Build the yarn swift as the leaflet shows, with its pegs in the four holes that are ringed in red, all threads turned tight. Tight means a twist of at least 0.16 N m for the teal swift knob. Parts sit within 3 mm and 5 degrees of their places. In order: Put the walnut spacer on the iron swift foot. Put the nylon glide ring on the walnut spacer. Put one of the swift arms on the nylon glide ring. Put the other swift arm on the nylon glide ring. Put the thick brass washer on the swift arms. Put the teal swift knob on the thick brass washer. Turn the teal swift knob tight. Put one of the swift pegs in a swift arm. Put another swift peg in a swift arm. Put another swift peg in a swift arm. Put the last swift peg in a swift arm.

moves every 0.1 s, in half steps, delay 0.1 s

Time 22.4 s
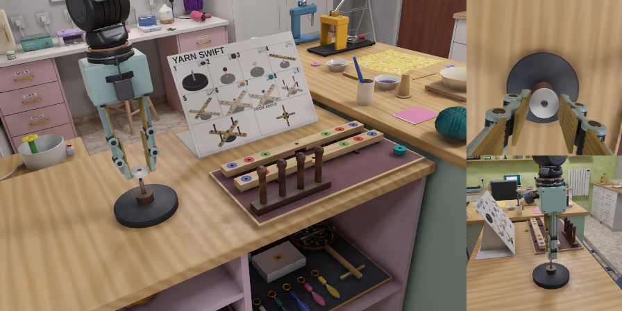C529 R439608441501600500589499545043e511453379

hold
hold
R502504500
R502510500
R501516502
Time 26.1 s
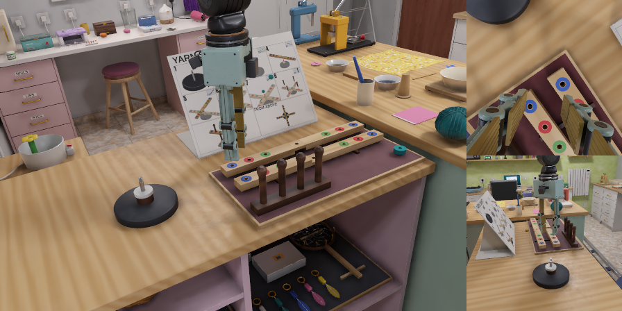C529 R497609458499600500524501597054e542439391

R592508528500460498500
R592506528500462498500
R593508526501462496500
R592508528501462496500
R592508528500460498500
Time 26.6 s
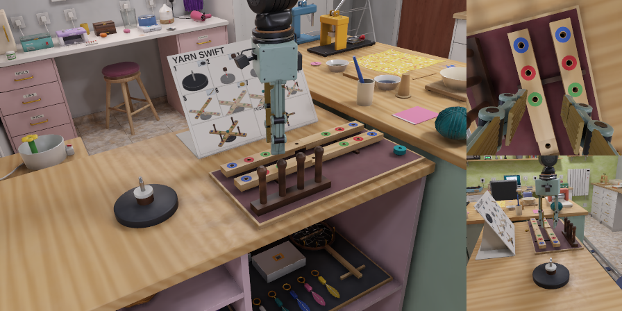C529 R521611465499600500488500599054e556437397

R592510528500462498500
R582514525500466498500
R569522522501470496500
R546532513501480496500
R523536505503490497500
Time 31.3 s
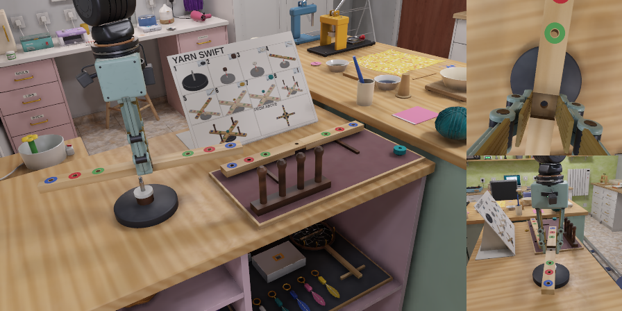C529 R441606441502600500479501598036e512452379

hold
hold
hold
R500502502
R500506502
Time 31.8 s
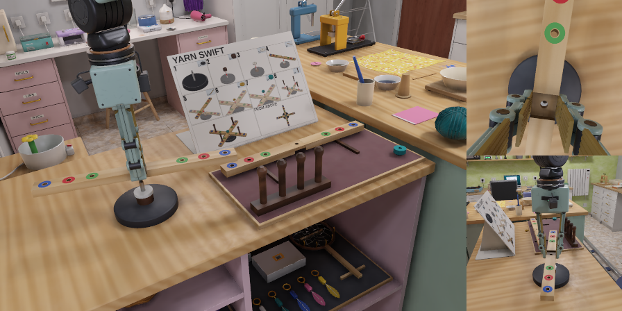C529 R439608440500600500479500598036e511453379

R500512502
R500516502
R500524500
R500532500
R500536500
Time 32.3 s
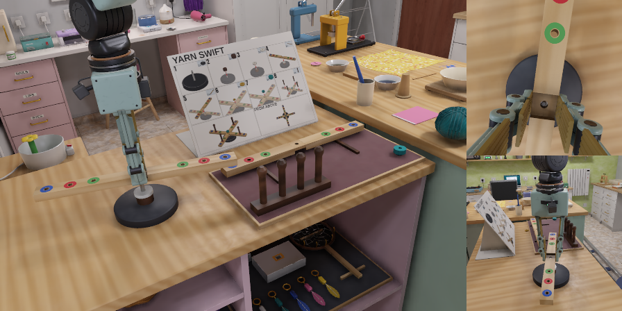C529 R439612441500600500479500598036e510456380

R500532500
R500520500
R500510500500500500516
hold
hold
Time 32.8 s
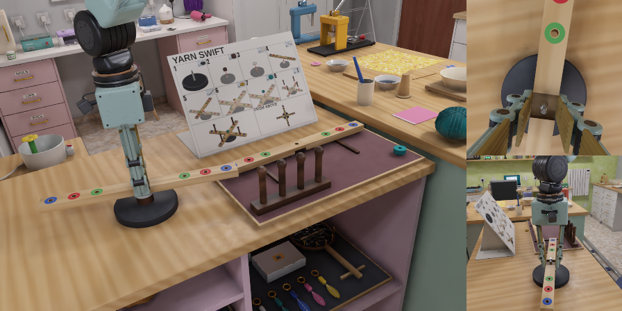C529 R439619441500600500479500598037e508460382

hold
hold
hold
R502480500
R505462503
R519450508500498500503
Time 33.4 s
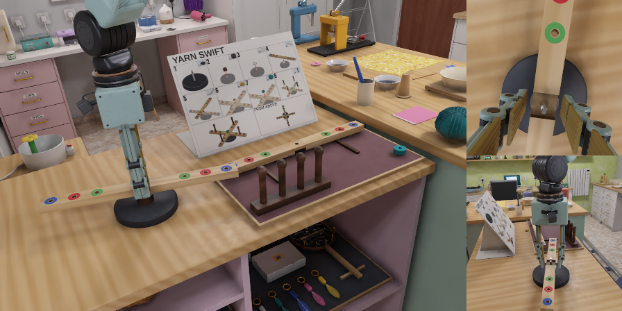C529 R439618441500600500479500598052e508459382

R537456519500496500500
R566474532500494500500
R589490543500492500500
R597502549498492500500
R599502552498492500500
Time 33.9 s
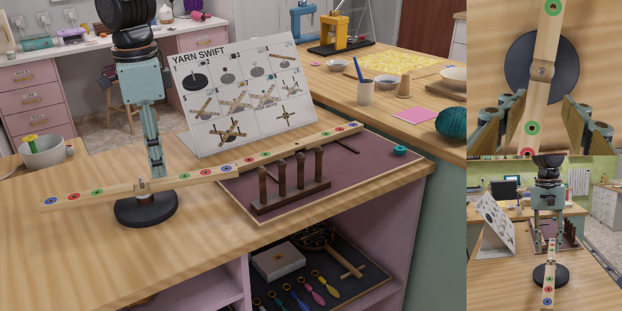C529 R452610447500600501475499597055e518450383

R599502550500492498500
R599504550500492498500
R600504548500492498500
R601504550500492498500
R599504550501492496500
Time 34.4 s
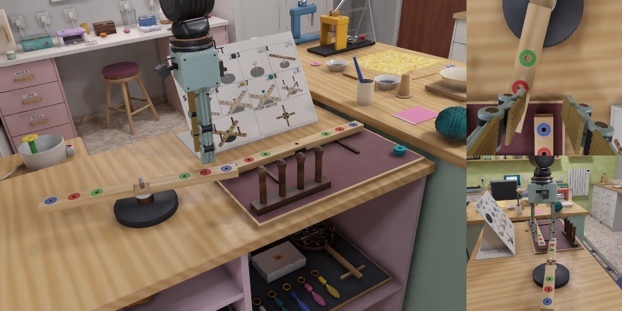C529 R478610460499600500468500595055e533446392

R599504550501492496500
R597504549501492496500
R599506550500492498500
R599508550500492498500
R598508547500492498500
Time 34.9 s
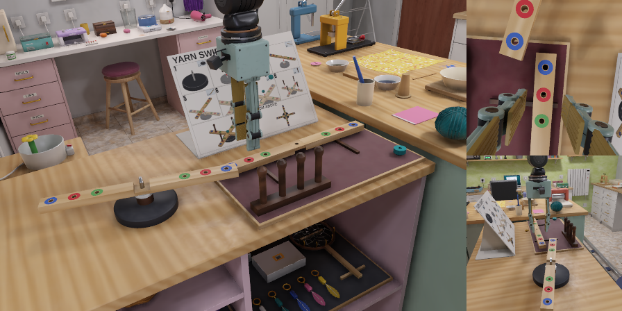C529 R505612474499600499461500592055e548445401

R589514543501492496500
R577524539503494497500
R549532526
R524534512500498498500
R505524503
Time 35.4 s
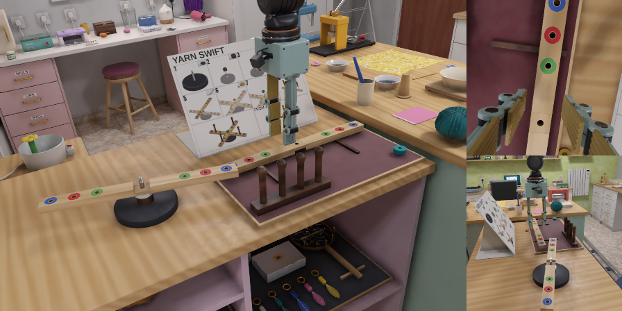C529 R526616484499600499455500589055e560447409

hold
hold
hold
R500516500
R500528498
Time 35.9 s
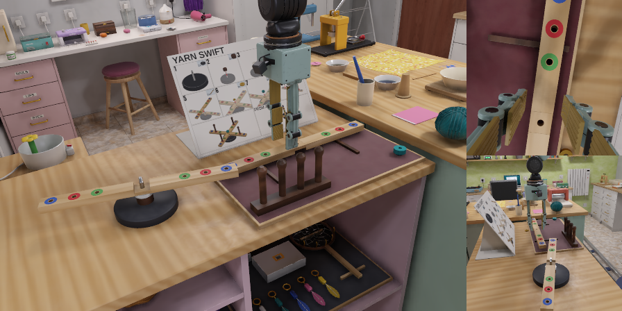C529 R527619485500600499455500589055e560449411

R500536500
R500528498
R500516500502500500500
hold
hold
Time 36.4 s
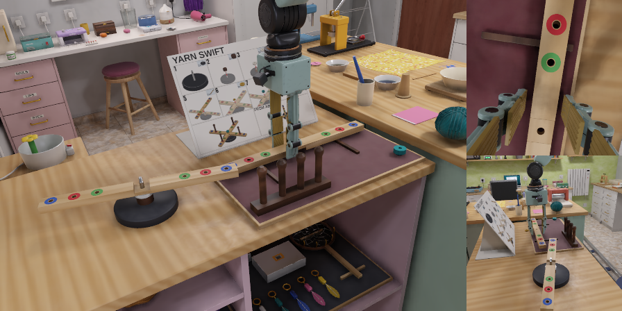C529 R527626485500600500455500589055e558453414

R500500500500500500472
hold
hold
hold
hold
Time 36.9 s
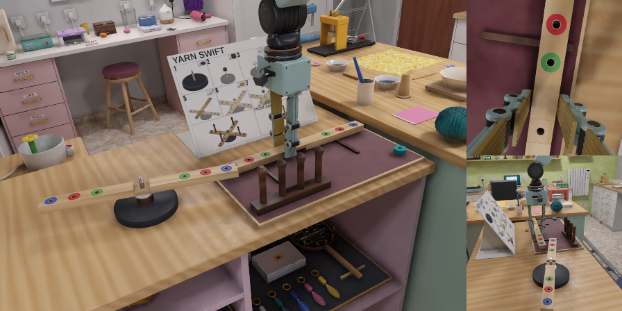C529 R527626485500600500455500589036e558453413

hold
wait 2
R500482500
R500460500
R499430498
R493416496
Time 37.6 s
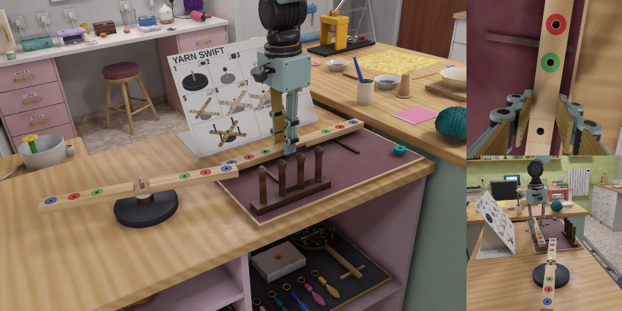C529 R527623484500600500455500589035e559451412

R477424484
R456446475
R431470459499494498500
R416480448499486498500
R416488448500476500500
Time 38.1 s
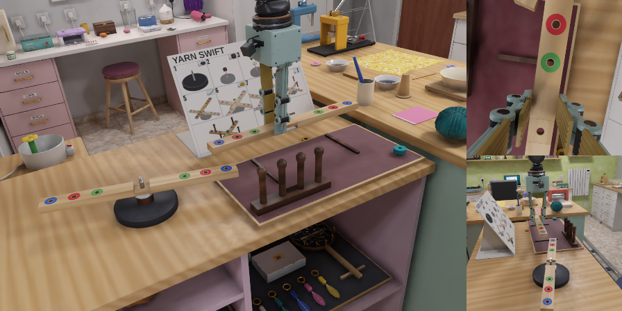C529 R518606479500600500454500589035e557441402

R421492451500468502500
R426490454498464501500
R428490455498464501500
R428490455500464502500
R428490455500462502500
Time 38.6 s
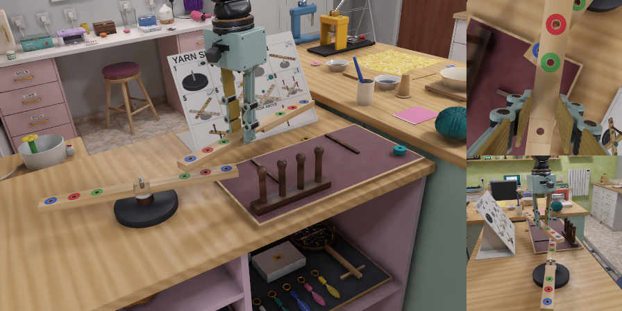C529 R497604466501600500430501572035e545439394

R428490457500464502500
R428490457500464502500
R430490455498464501500
R430490455500464500500
R428490457500464500500
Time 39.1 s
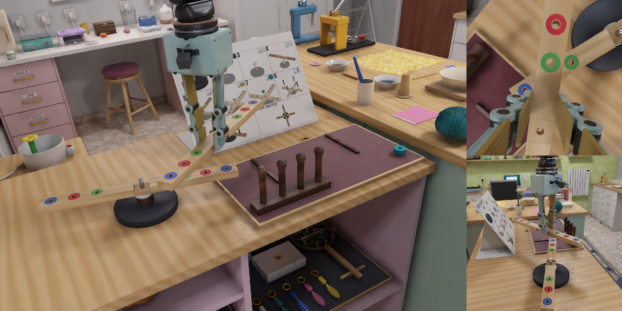C529 R478601454500600500410500544035e535439386

R426492454500464502500
R428496455500464502500
R430498455500464502500
R428500457500464502500
R430508457500464502500
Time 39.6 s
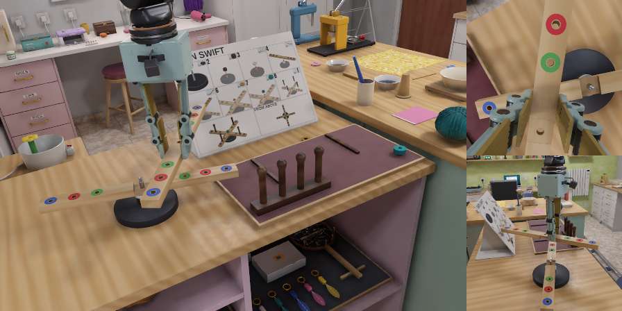C529 R459600442501600500401501511035e524441378

R432520457500466502500
R437526461500470502500
R455530471500478502500
R475530484500488502500
R491518494
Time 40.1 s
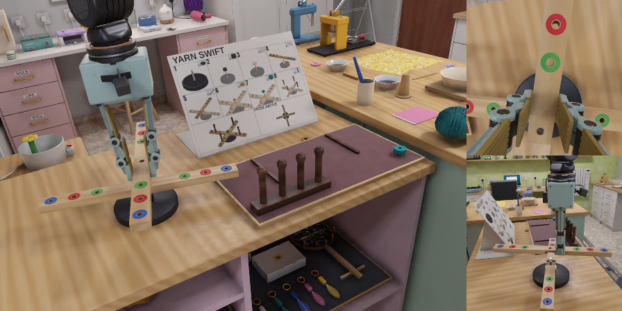C529 R443605432501600500402501481035e513447373

R498506500500498502500
hold
hold
R500506500
R498512500
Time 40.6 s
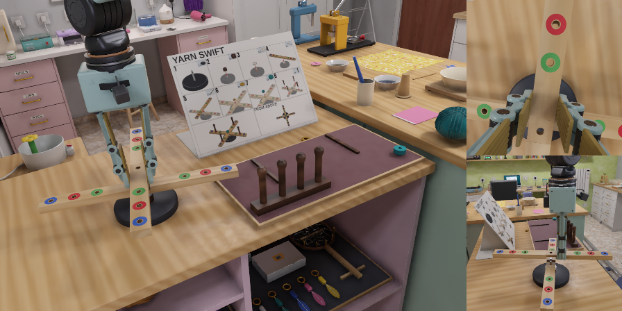C529 R441608431500600500402500479035e512448374

R498516500
R500514500502502500500
R500514500
R500516500
R500520502
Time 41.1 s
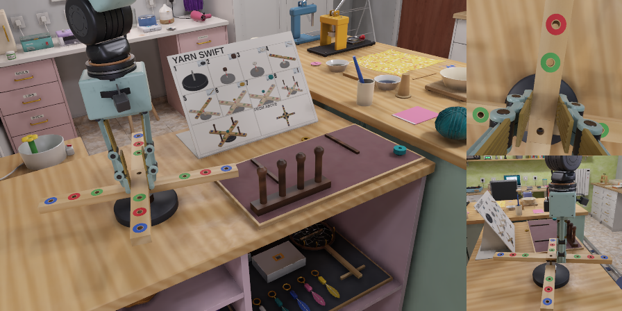C529 R441612431500600500402500480035e511450375

R500522500
R500514500
hold
hold
hold
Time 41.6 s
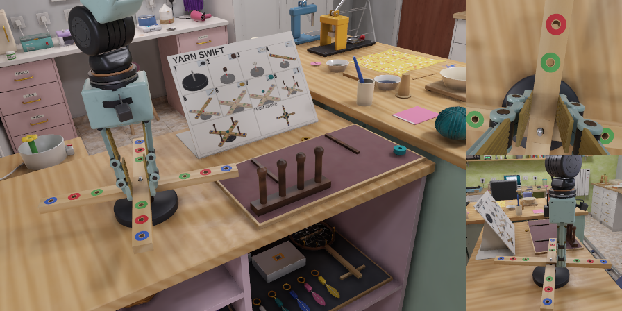C529 R441616431500600500402500480035e509453376

R500502498501500502500
R499504496503500505500
R499504496503500505500
R499502496
R500502500
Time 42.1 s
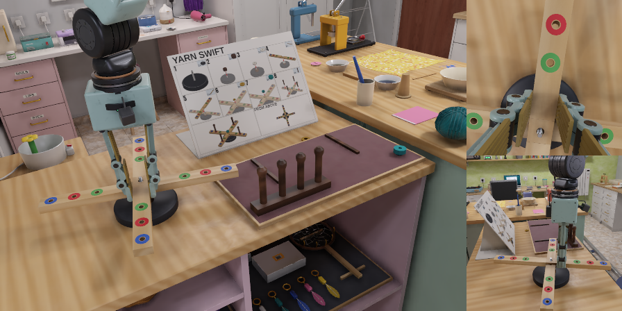C529 R441617431497600503402498480035e510451375

R503502503
R505502505
hold
R501502502497500497500
R500502502497500495500
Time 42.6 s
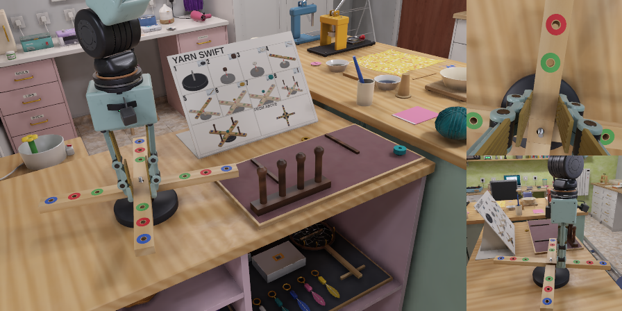C529 R442617431497600502402498479035e510452376

hold
R500502500
hold
hold
R500504500
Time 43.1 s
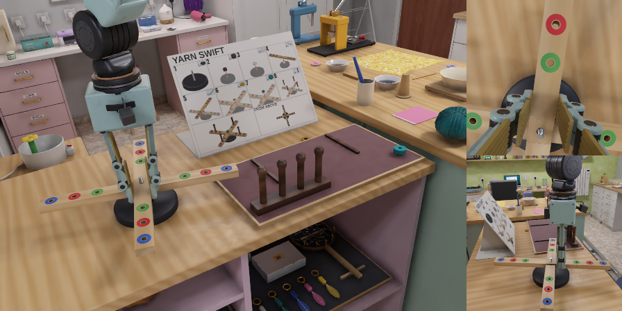C529 R441618431499600501402499479035e509453376

R499510498500500498517
R499508498500500500500
hold
hold
hold
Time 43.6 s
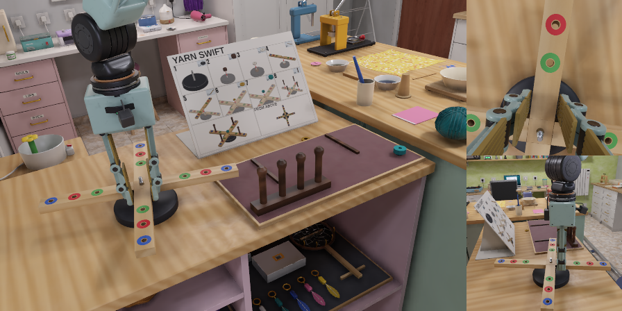C529 R441619431500600500402500479049e509454377

hold
hold
hold
R500480500
R500458500500502500492
R503438503500504500500
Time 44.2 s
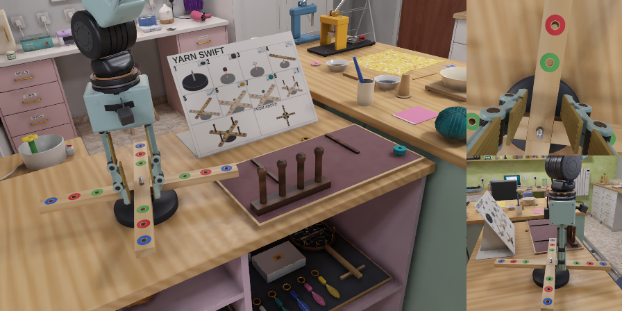C529 R441616431500600500402500479053e509453376

R508436508500506500500
R521454517500514500500
R531478524498524500500
R542500532499532498500
R547504536499538498500
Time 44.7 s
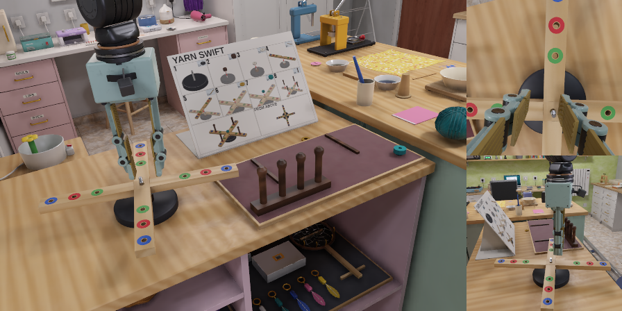C529 R446605435499600500400499493045e515446375

R551506538500540500500
R550508540500540500500
R551506538500538498500
R548506540500538498500
R548508540500540498500
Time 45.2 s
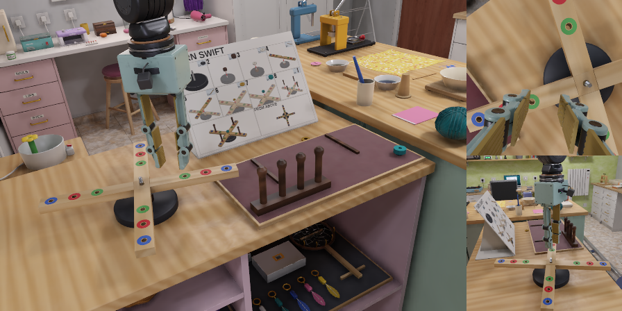C529 R459607445500600500404500529045e522445381

R549508538500540500500
R549508538502538499500
R551506538502538499500
R549506538500538498500
R551506538500538500500
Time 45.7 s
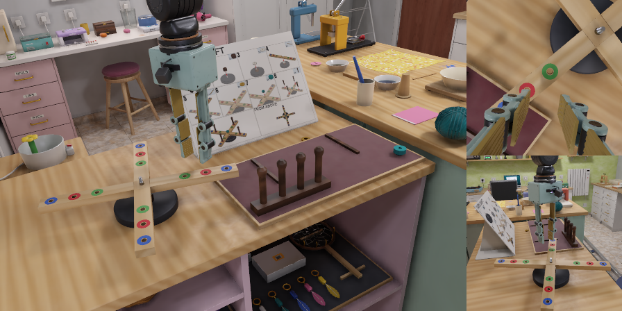C529 R472609456500600500421500562045e529445388

R549506538500538498500
R549506538500540498500
R548506540500540498500
R550506540502538499500
R551506538502538499500
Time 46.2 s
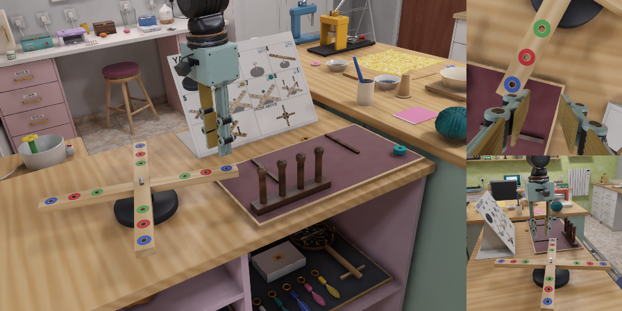C529 R486610466500600499449501586045e536446395

R549508538500538500500
R549510538500538500500
R551508538500538498500
R551510538502540499500
R548510540502540499500
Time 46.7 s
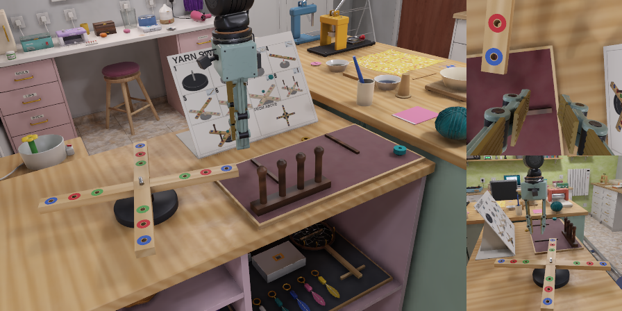C529 R499612476500600499482501598045e544448402

R549510538500538498500
R549510538500538498500
R551510538502538500500
R551508538502538500500
R548508540502538499500
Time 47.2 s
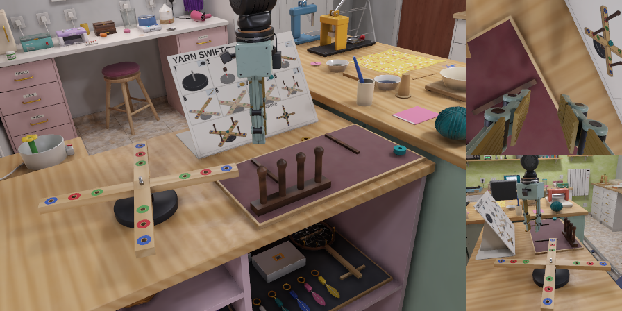C529 R512615487499600499518501598045e551451408

R548510540500540498500
R549510538500540498500
R551510538502538500500
R549508538502538500500
R551508538502538499500
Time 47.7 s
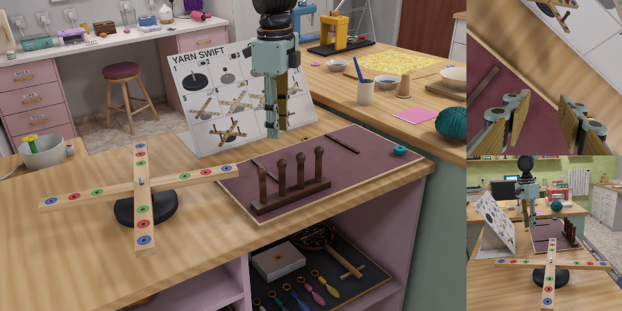C529 R525617497499600499552501585045e559455415

R548510540500538498500
R549510538500540498500
R551512538500540498500
R549512538502538499500
R543514535502532500500
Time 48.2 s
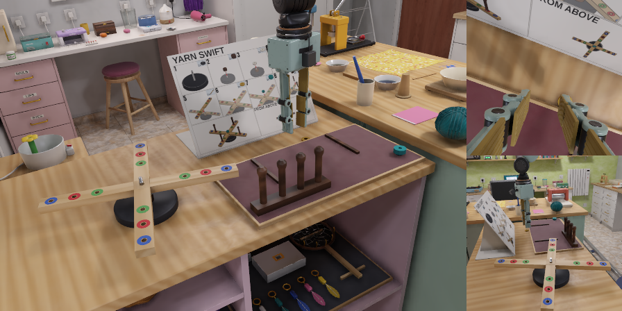C529 R538620507500600499580501561045e567459422

R534522529502526500500
R523532518502518499500
R510536509502510499500
R503524503
hold
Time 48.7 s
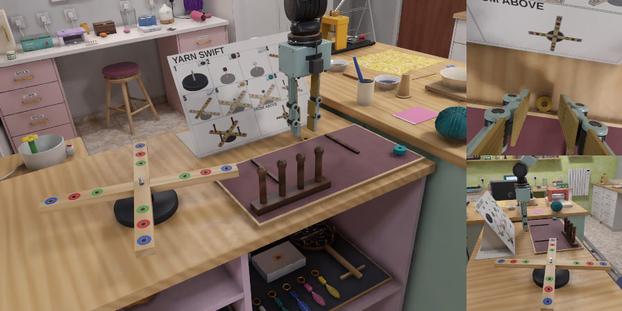C529 R545627513500600499589501545045e571465427

hold
hold
R500510500
R500518498
R500522498
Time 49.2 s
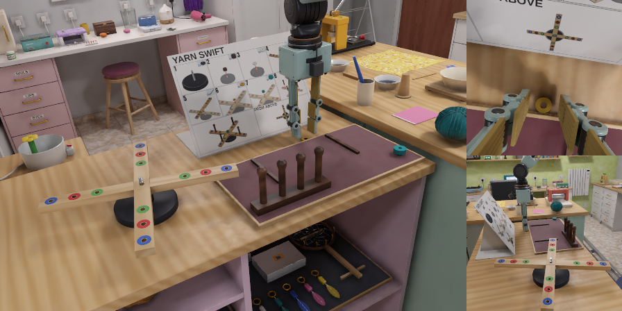C529 R545629513500600500589500545045e571466427

R500518498
R500510500
hold
hold
R500500500500500500475
hold
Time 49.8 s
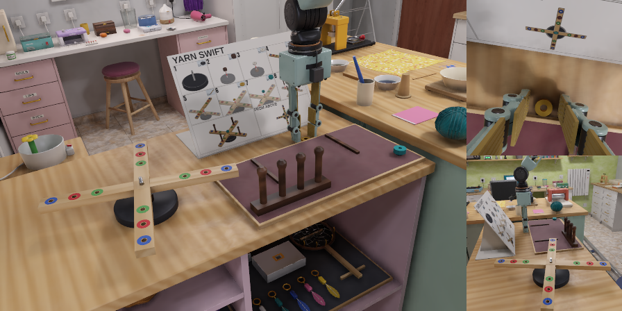C529 R545632512500600500589500545044e570468428

hold
hold
hold
hold
hold
